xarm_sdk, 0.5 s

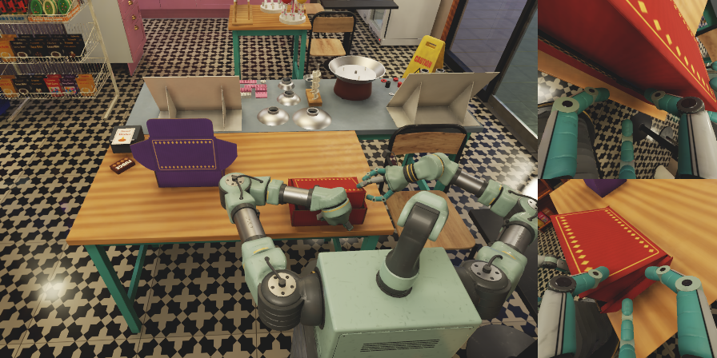R 548 -134 123, 31 71 -63, 42 -70 -58, 59, tips 0 -38 147, 32 19 147, -32 18 147. L 454 -21 82, 51 -27 -82, 72 -39 58, 57, tips 0 36 147, 32 -19 147, -32 -19 147. Base. Camera -339 274 985, 74 -5 -67, -6 -100 1
right.set_servo_cartesian([547.6, -134.4, 123.0, -137.3, -30.8, 5.6])
right.set_gripper_position(350)
right.move_thumb(0.0, -37.7, 146.6)
right.move_index(32.0, 18.6, 146.9)
right.move_middle(-32.3, 18.5, 146.7)
left.set_servo_cartesian([453.9, -21.5, 82.1, 144.9, -0.3, 61.7])
left.set_gripper_position(343)
left.move_thumb(0.0, 35.9, 146.9)
left.move_index(31.8, -19.0, 146.9)
left.move_middle(-32.0, -18.8, 146.6)
base.move(0.0, 0.0, 0.0)

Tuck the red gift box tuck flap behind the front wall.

right.set_servo_cartesian([547.4, -134.1, 120.5, -137.5, -30.7, 5.7])
right.set_gripper_position(344)
right.move_thumb(0.0, -36.2, 146.6)
right.move_index(31.7, 18.5, 146.9)
right.move_middle(-32.1, 18.5, 146.7)
left.set_servo_cartesian([443.1, -16.9, 103.2, 144.8, -0.1, 60.9])
left.set_gripper_position(185)
left.move_thumb(0.0, 21.6, 146.5)
left.move_index(19.3, -10.9, 146.9)
left.move_middle(-20.6, -11.9, 146.7)
